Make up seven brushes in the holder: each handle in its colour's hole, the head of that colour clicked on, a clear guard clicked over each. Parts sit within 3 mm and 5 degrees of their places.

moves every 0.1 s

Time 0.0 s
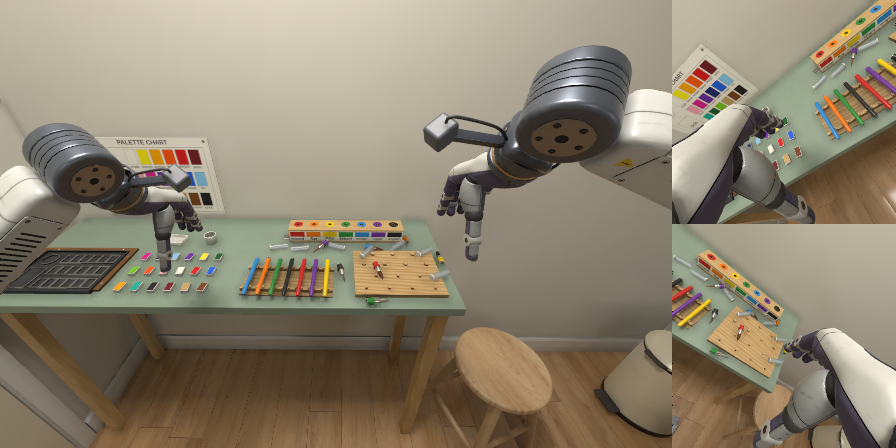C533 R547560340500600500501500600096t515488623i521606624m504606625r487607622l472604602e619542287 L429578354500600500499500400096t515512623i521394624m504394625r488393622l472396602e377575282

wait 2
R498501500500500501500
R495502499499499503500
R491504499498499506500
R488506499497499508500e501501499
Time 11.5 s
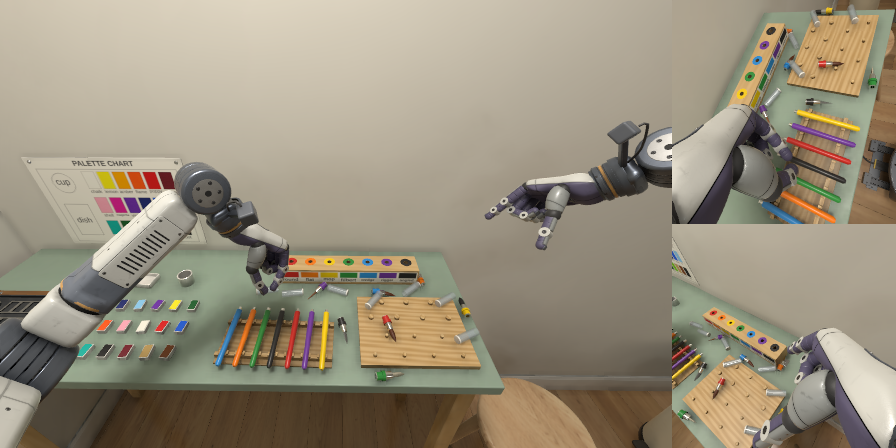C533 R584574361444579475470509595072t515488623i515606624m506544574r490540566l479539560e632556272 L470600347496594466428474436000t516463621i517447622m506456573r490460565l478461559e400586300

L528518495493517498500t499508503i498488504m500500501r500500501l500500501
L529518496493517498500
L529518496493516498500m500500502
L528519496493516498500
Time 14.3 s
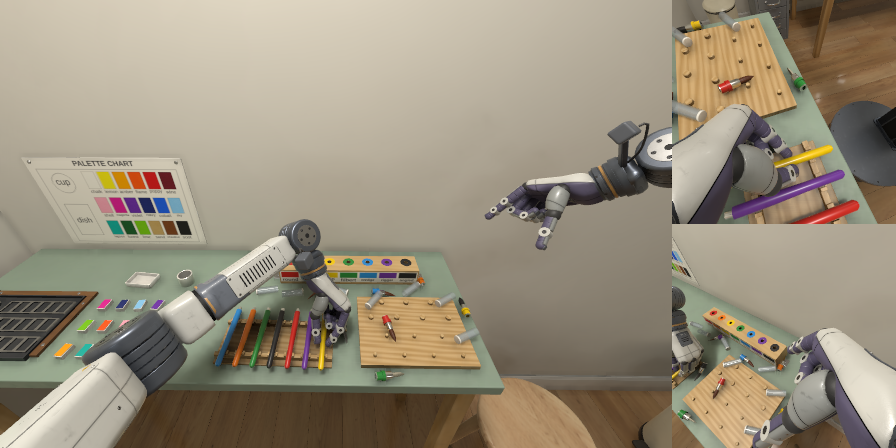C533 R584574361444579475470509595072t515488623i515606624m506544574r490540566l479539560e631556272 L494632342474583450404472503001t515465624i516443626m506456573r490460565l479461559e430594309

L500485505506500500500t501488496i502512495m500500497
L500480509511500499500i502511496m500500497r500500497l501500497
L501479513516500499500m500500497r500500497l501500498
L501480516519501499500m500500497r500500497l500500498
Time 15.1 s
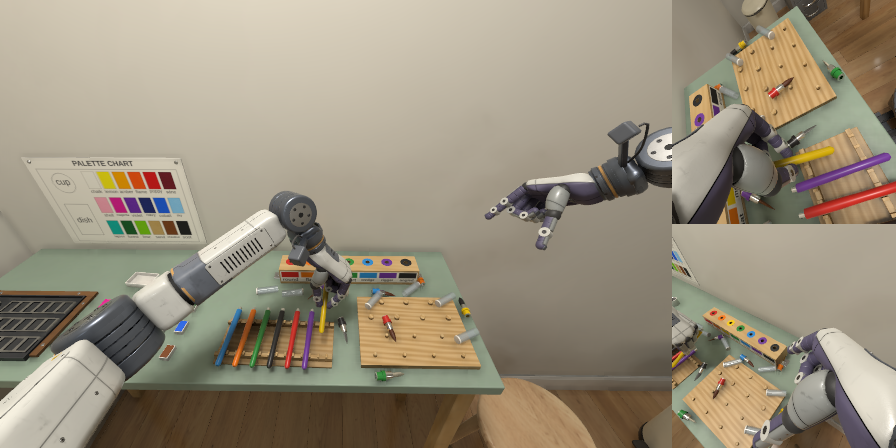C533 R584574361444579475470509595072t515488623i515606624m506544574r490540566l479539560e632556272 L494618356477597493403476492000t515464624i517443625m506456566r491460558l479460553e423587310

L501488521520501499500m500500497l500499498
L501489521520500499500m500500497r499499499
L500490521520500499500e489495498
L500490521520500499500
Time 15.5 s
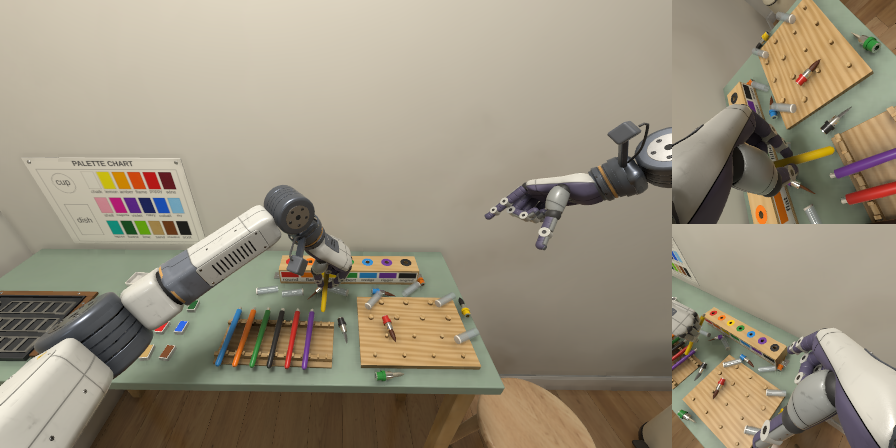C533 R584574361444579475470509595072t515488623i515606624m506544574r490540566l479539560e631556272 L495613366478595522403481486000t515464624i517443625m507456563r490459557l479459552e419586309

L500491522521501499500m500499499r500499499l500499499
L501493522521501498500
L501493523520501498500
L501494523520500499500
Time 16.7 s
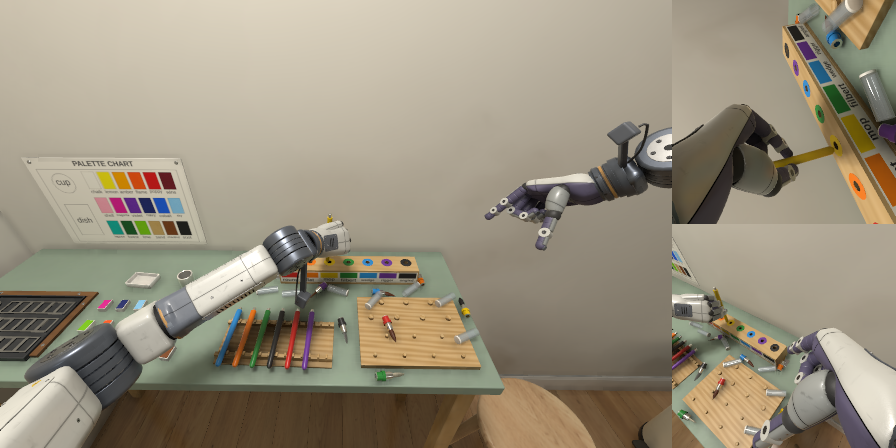C533 R584574361444579475470509595072t515488623i515606624m506544574r490540566l479539560e632556272 L496609395483551584402500480000t515464624i517443625m507455562r490458556l478458551e415595304

hold
hold
hold
L500502500501500499500
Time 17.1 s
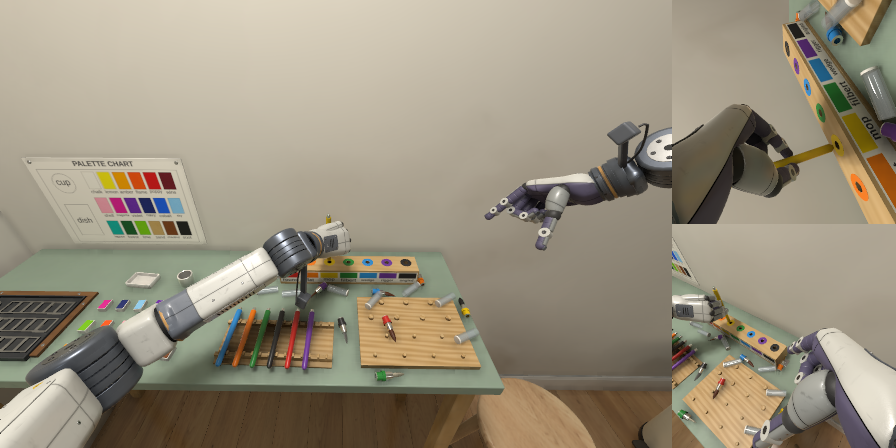C533 R584574361444579475470509595072t515488623i515606624m506544574r490540566l479539560e632556272 L496609396483550585402500481000t517464624i517443625m507455562r490457556l478458551e415596303

L500504500502500498500
L500505500502500498500
L499504500
L500505500
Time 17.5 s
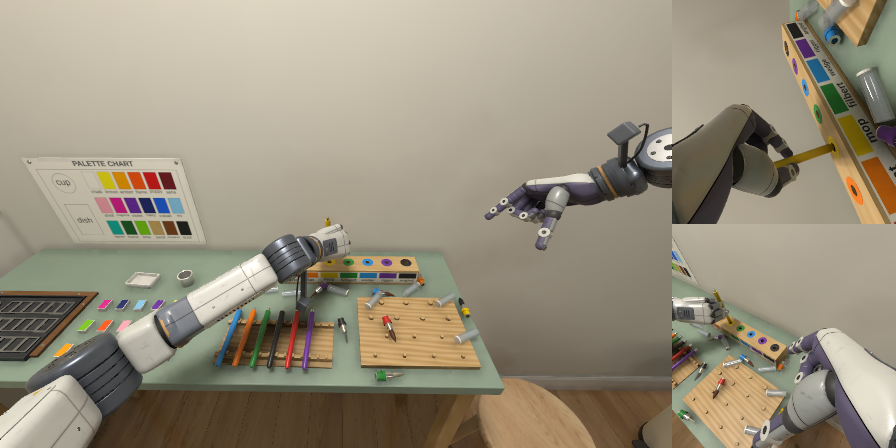C533 R584574361444579475470509595072t515488623i515606624m506544574r490540566l479539560e632556272 L496611396484548586402503481000t517464624i517443625m507455562r490457556l478458551e415598302

L500505500
hold
hold
hold
L500506501t500489497i501511496
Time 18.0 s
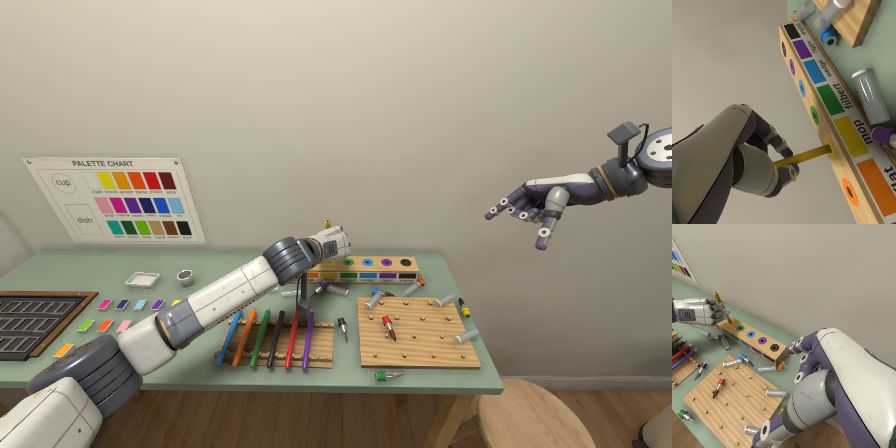C533 R584574361444579475470509595072t515488623i515606624m506544574r490540566l479539560e632556272 L496612396484548586402503481000t517464624i517443625m507455562r490457556l478458551e415599302

L500513501
L501519500
L501519500
L500517500
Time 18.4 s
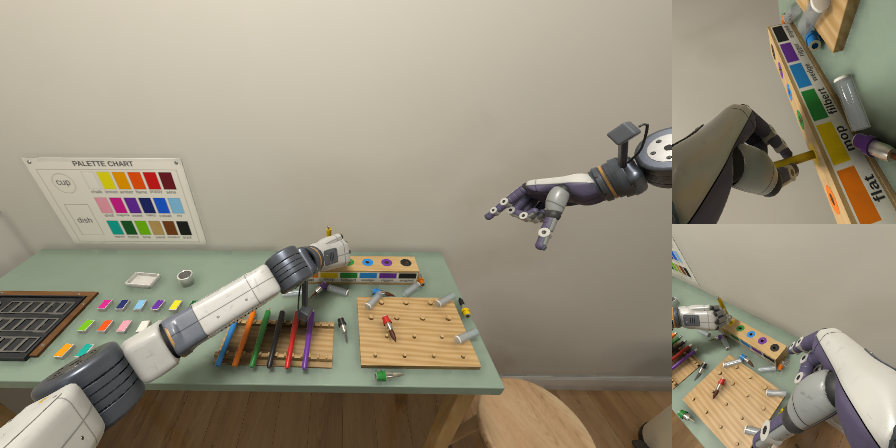C533 R584574361444579475470509595072t515488623i515606624m506544574r490540566l479539560e632556272 L496618396484548586402503481000t516464624i516443625m507455562r490457556l478458551e416602300

L500514500t501492497i501508497
L500508500t500497499i500503499
L500503500t500501500i500499500
Lt500503500i500497500
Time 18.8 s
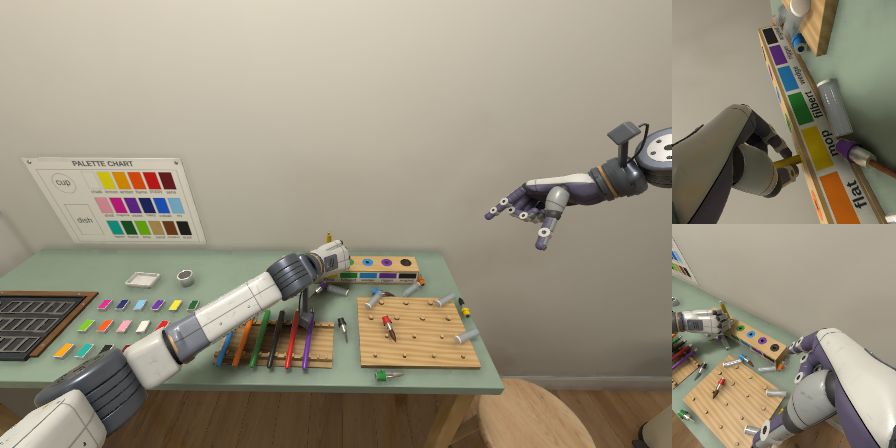C533 R584574361444579475470509595072t515488623i515606624m506544574r490540566l479539560e632556272 L496622396484548586402503481002t515465624i516442625m507455562r490457556l478458551e417603299

Lt500505500i499495500
Lt500507500i499492500m500501505r500501502l500501504
Lt500505500i499494500m500501504r500502506l500501503
Li500497500m500501508r500501504l501502505
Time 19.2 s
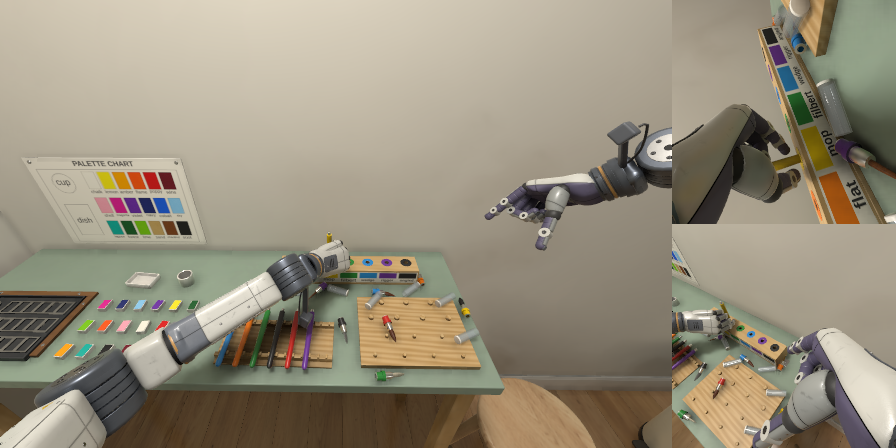C533 R584574361444579475470509595072t515488623i515606624m506544574r490540566l479539560e632556272 L496622396484548586402503481012t515472624i515435625m507456566r490459559l478459553e417604299

L500499499t500499500i500501500m500500505l500500503
L501499493497500500500i500501500m500499504r500500502l500500503
L502499486493500500500t500499500m500500502l500500503
L503498480487501500500m500500502r500500502l500500502
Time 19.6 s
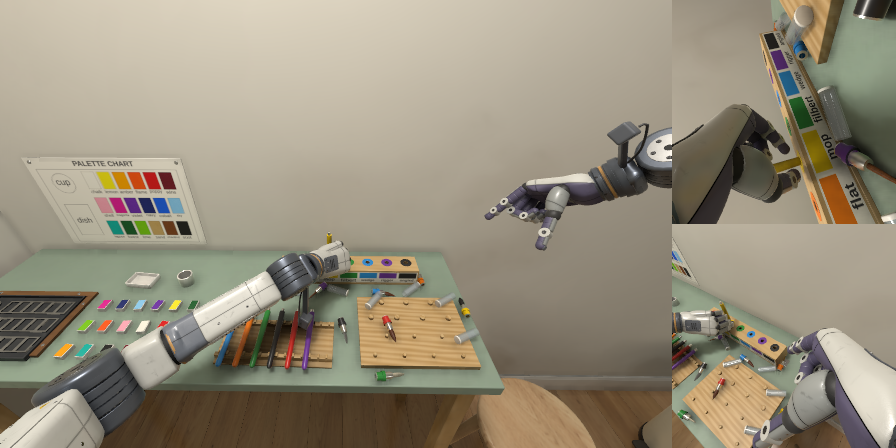C533 R584574361444579475470509595072t515488623i515606624m506544574r490540566l479539560e632556272 L496622393484552584402502480011t515471624i515435625m507456571r490459562l478460557e416603299

L503496478482501500500m499500502r500500502
L502496477480501500500m499500502r500500502l501500501
L501496477480501500500m500500502r500500502
L499496478480501500500
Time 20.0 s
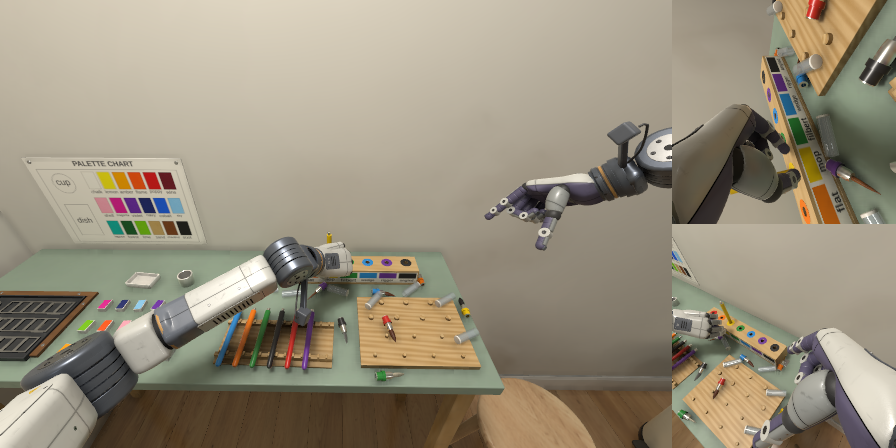C533 R584574361444579475470509595072t515488623i515606624m506544574r490540566l479539560e632556272 L497621383486572568402497482011t515471624i515435625m506456574r490459565l479460559e414596302

L498495478479501500500r500501501l500501501
L497495478479501500500
L497495478480502500500
L497496479480502500500
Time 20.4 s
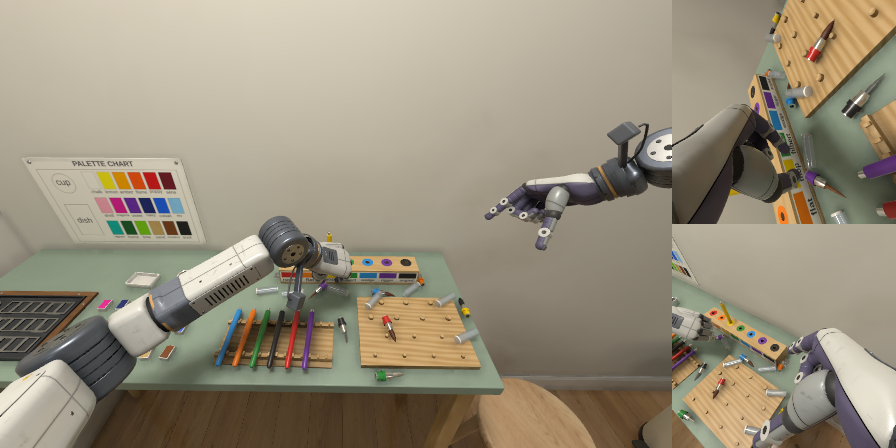C533 R584574361444579475470509595072t515488623i515606624m506544574r490540566l479539560e632556272 L496620373487589545401492486011t515471624i515435625m507456574r490460566l479461560e413592305

L496496479479501500500
L495497479479501501500
L495497479480501501500
L495497479480501500500
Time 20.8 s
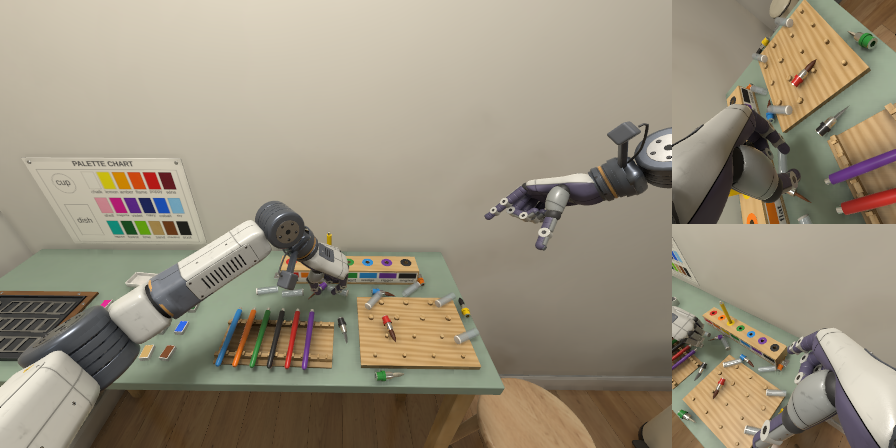C533 R584574361444579475470509595072t515488623i515606624m506544574r490540566l479539560e632556272 L495619364487597521401489490011t515471624i515435625m507456574r490460566l479461560e415589307

L494499479479501500500
L494500479479501500500
L493500479480501500500
L493502479480501500500e501499501
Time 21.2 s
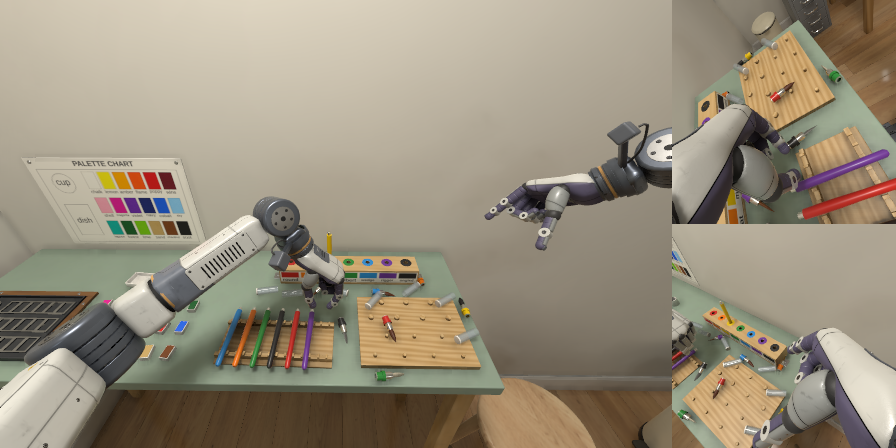C533 R584574361444579475470509595072t515488623i515606624m506544574r490540566l479539560e632556272 L492619353487599489401487496011t515471624i515435625m507456574r490460566l479461560e416589307

L492504480480501500500
L492507481480501500500
L492511483480501500500
L493514488482501501500
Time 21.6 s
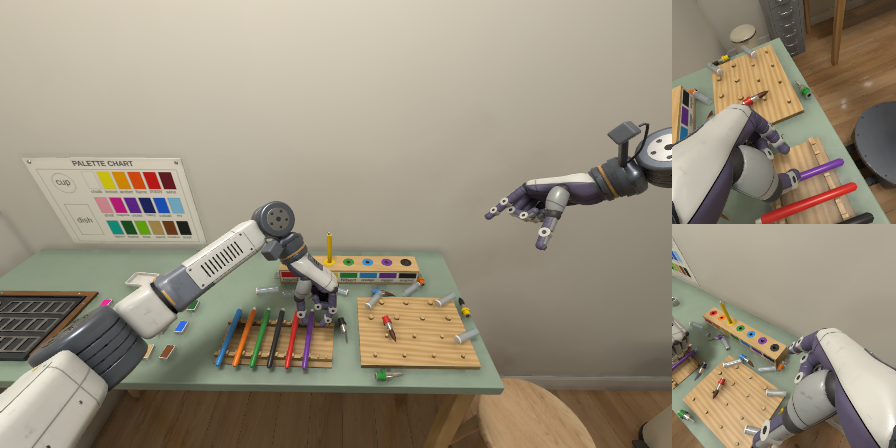C533 R584574361444579475470509595072t515488623i515606624m506544574r490540566l479539560e632556272 L489621344487591462401486501011t515471624i515435625m507456574r490460566l479461560e417590307

L495514494487501500500
L498509497493501500500
L499504499
hold
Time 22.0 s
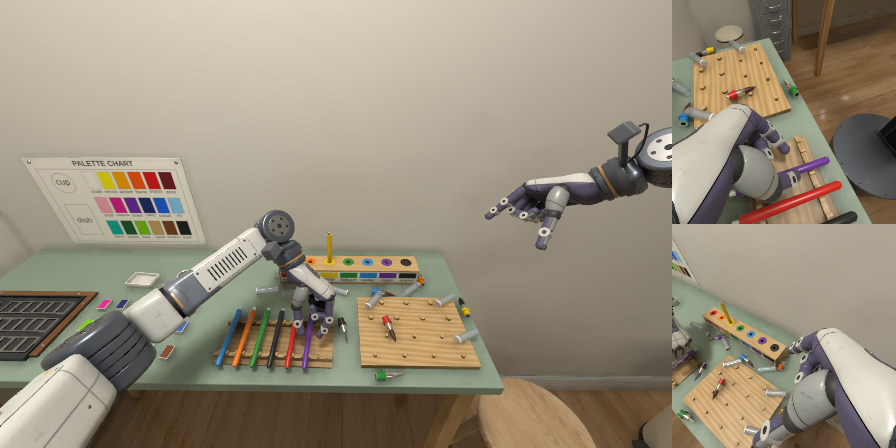C533 R584574361444579475470509595072t515488623i515606624m506544574r490540566l479539560e632556272 L487625342486586451401486504011t515471624i515435625m507456574r490460566l479461560e419592307

L500500500500500500500
hold
L500503501
L499508501
L498512501
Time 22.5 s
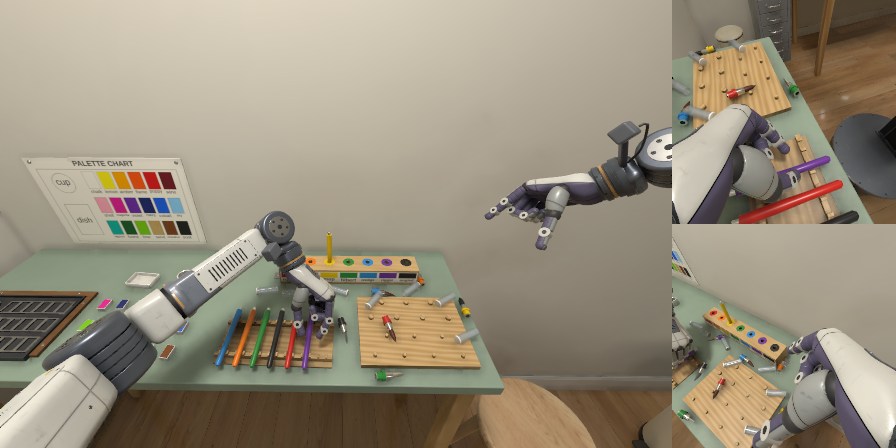C533 R584574361444579475470509595072t515488623i515606624m506544574r490540566l479539560e631556272 L487626342486586451401486504011t515471624i515435625m507456574r490460566l479461560e420592307

L497514501
L498513501
L499511500
L499507500t500496500i501505500
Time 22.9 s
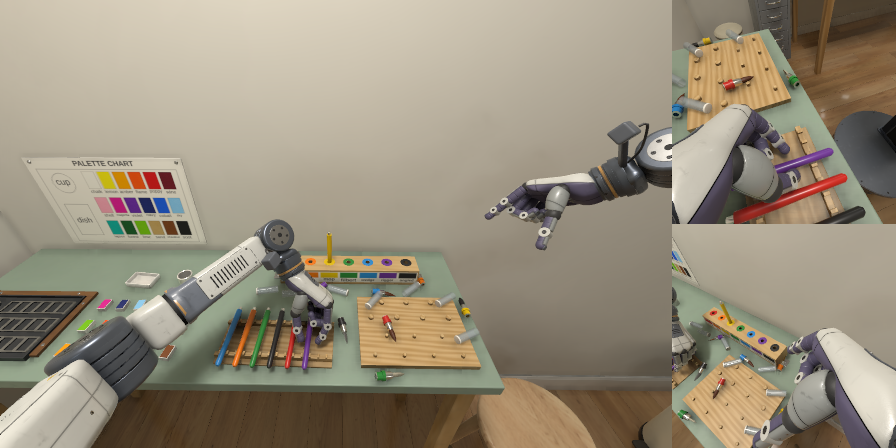C533 R584574361444579475470509595072t515488623i515606624m506544574r490540566l479539560e632556272 L486631342486586451401486504011t515471624i515435625m507456574r490460566l479461560e420594306

L499504500
Li500505500
L500501500t500496500i500505500
Lt499501500i500505500
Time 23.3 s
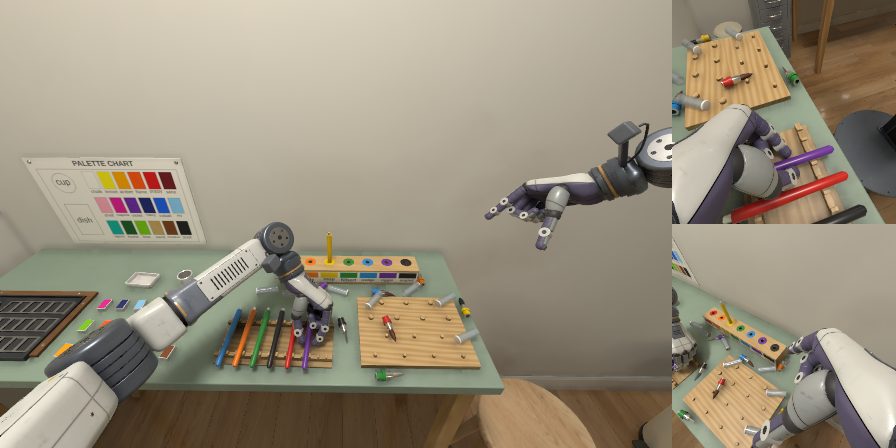C533 R584574361444579475470509595072t515488623i515606624m506544574r490540566l479539560e632556272 L486632342486586451401486504004t516467624i516441626m507456574r490460566l479461560e420595306

Li501506500
L502496501501500500500i501506500
L504489503504501499500t500495499i500503499l500500499
L508483506508502498500t501489497i501505497m500500498r500500498l500499498
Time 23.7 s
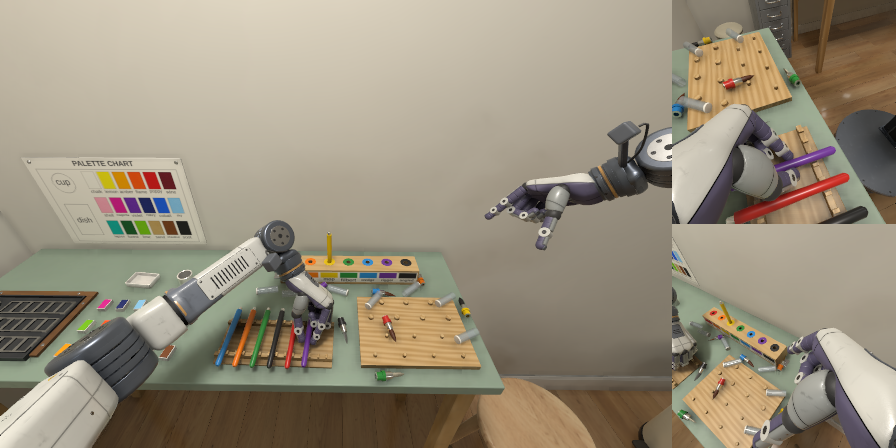C533 R584574361444579475470509595072t515488623i515606624m506544574r490540566l479539560e632556272 L487631343486587453401487504004t515469624i516446626m507456574r490460566l478461560e420594306

L513480510512503496500t502485496i502508496m500500497r500500497l501500497
L517480514516504495500i502510496m500500497l501499497
L519481516518505494500t502489497m500500497r500500497
L520484516518505494500i501511496m500500497r500500497l501500498
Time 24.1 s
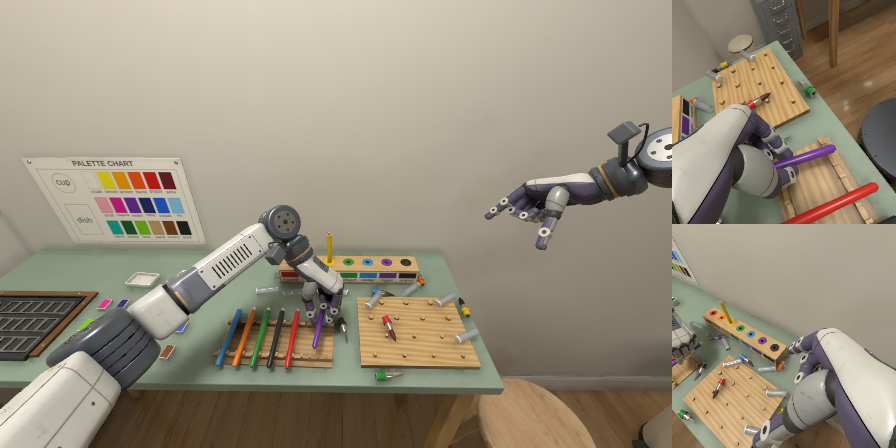C533 R584574361444579475470509595072t515488623i515606624m506544574r490540566l479539560e631556272 L493623349490596472401492507000t515466624i517444625m507456571r490460562l479460556e421591308

L520486516517505494500m500500497r500500497l500500498
L520487517517505495500
L521488518518505495500m500500497r500500497l500500498e505493504
L521489518518505494500
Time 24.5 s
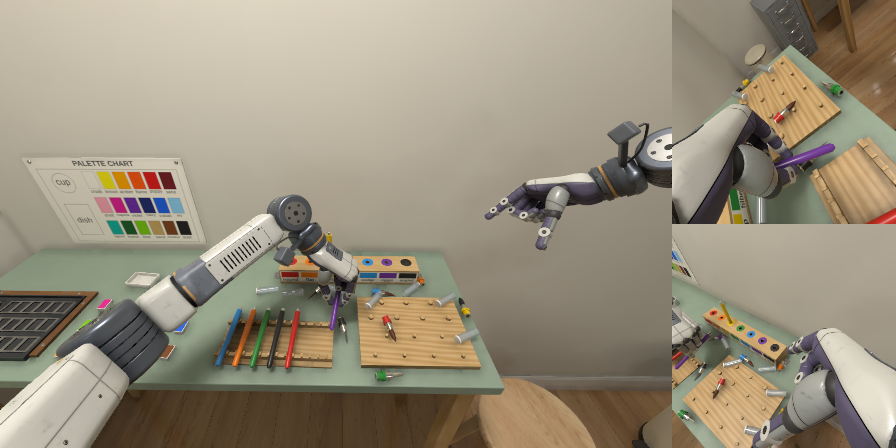C533 R584574361444579475470509595072t515488623i515606624m506544574r490540566l479539560e632556272 L501618356496600494401496512001t515466624i516445625m507456568r491460560l479460554e424588310

L520489518518505494500m500500497r500499498l500499498
L520490518518505494500
L521491519518504494500m500500497r499499499l500499499
L520492519517504494500
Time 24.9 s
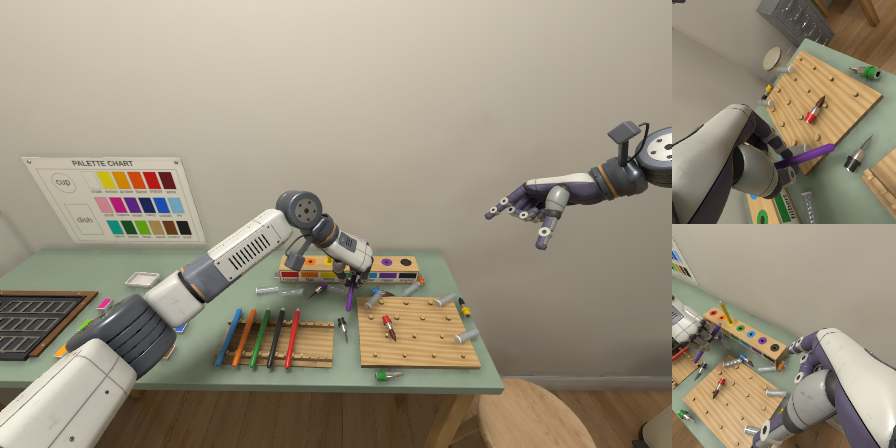C533 R584574361444579475470509595072t515488623i515606624m506544574r490540566l479539560e632556272 L511613365506597523402501520001t515466624i516445625m507456564r490459557l478459552e427588311

L520493519517505494500
L520494519518505495500m500499499r500498499l500499499
L520494520518504495500
L520495521518505494500
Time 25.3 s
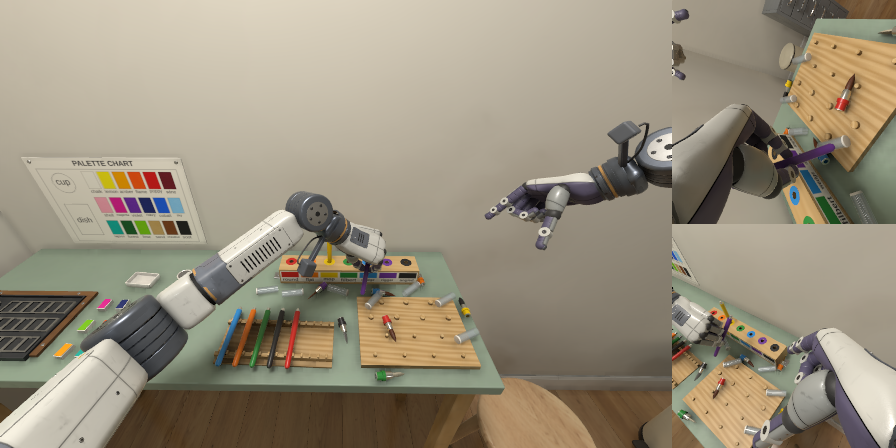C533 R584574361444579475470509595072t515488623i515606624m506544574r490540566l479539560e632556272 L519610374515588545404502527001t515466624i516445625m507455562r490458556l478458551e431589311

L519496521518505494500
L518497522518505494500
L519497522518505494500
L517499523518504494500
